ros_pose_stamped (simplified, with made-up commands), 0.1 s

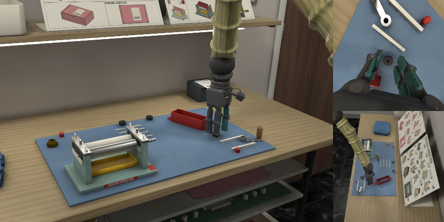R 130 -847 45, -1 0 -100, 84 55 0, 40. Base. Camera 653 220 562, -28 -89 -37, -96 29 3
pose: {position: {x: 0.1300, y: -0.8475, z: 0.0452}, orientation: {x: -0.474, y: -0.880, z: 0.001, w: 0.003}}
gripper: {position: 0.0405}
base: {forward: 0.0000, left: 0.0000, turn_left: 0.000}

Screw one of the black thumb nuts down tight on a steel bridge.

pose: {position: {x: 0.1309, y: -0.8476, z: 0.0335}, orientation: {x: -0.474, y: -0.880, z: 0.002, w: 0.002}}
base: {forward: 0.0000, left: -0.0002, turn_left: 0.000}
